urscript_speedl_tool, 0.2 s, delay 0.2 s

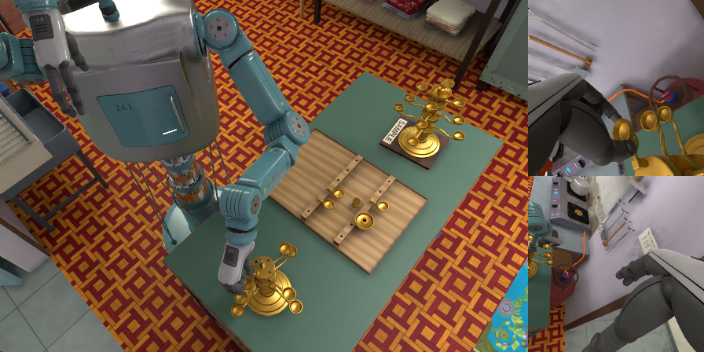R -377 484 527, 0 100 0, 15 0 -99, 96, tips 15 -12 123, 21 106 124, 4 106 125. L -102 870 270, 25 96 -10, 44 -2 90, 17, tips 15 -23 124, 15 -66 125, 7 -45 63. Base. Camera 1939, -5 84 54, 100 7 0

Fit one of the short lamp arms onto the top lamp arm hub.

speedl(in_tool([0.000, 0.000, 0.000, 0.00, 0.00, 0.00]), a=5) # right
rq_move(0) # right
set_thumb([0.000, 0.000, 0.000]) # right
set_index([0.000, 0.000, 0.000]) # right
set_middle([0.000, 0.000, 0.000]) # right
speedl(in_tool([0.000, 0.000, 0.000, 0.00, 0.00, 0.00]), a=5) # left
rq_move(251) # left
set_thumb([-0.001, 0.024, 0.007]) # left
set_index([-0.004, -0.021, 0.006]) # left
set_middle([0.000, 0.000, 0.000]) # left
set_base([0.000, 0.000, 0.00])
